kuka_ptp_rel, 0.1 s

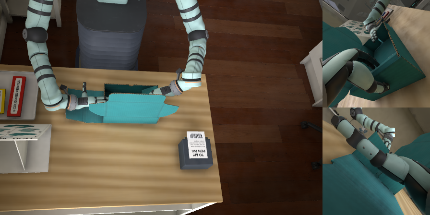R joints 40 21 -21 65 125 -83 -62, 513 -52 -3, 0 56 -83, 1 83 56, 81, tips 103 9 31, 23 119 82, 9 128 86. L joints 31 34 -10 95 103 -90 -28, 509 173 54, 12 -21 -97, -23 95 -23, 46, tips 13 -11 105, 18 -67 105, 4 -71 105. Torso joints 207. Base. Camera 1066 -65 1221, -40 21 -89, 7 98 19

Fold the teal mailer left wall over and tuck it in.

R: PTP_REL {A1 0.02, A2 -0.07, A3 -0.02, A4 -0.08, A5 -0.05, A6 0.04, A7 -0.05}
R: SET_index({index_x 2.2, index_y 2.4, index_z -3.6})
R: SET_middle({middle_x -2.4, middle_y -0.9, middle_z 0.6})
L: PTP_REL {A1 1.22, A2 0.20, A3 -1.11, A4 -1.39, A5 0.64, A6 -1.51, A7 -1.74}
L: GRIP(27.4)
